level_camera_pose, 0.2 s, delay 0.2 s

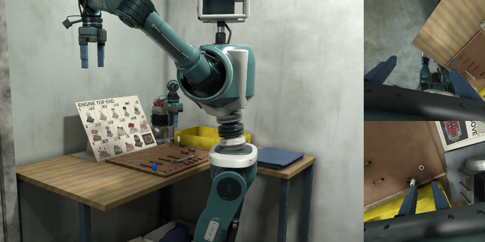R -42 386 2025, 0 100 0, -66 0 75, 30. L -300 47 1326, 0 100 0, 23 0 97, 110. Base. Camera 1330, 0 18 98, 100 -2 0
R490596756500600500434500575030 L425512581500600500523500597110 B500500500

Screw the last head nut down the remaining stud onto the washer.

R488607753500600500407500537030
